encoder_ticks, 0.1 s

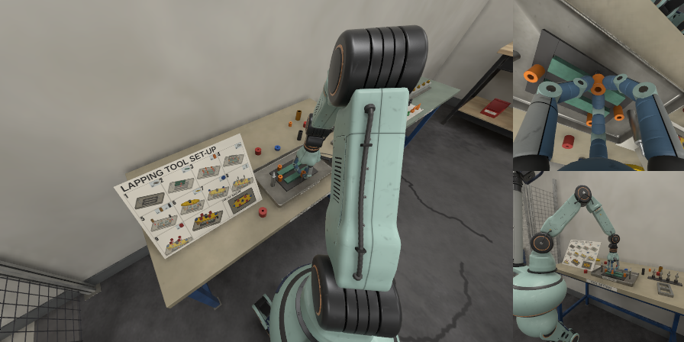R joints 40 29 111 9 34 -140, 344 -301 67, 1 -1 -100, -6 100 -1, 14, tips 0 -15 146, 13 7 146, -13 7 146. Torso joints 287. Base. Camera 35 166 694, 53 -37 -77, -57 -82 0
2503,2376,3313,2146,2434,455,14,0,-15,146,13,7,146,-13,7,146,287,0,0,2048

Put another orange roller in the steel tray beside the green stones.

2501,2382,3315,2148,2425,454,0,0,-5,141,1,-1,138,-1,0,139,287,0,0,2048
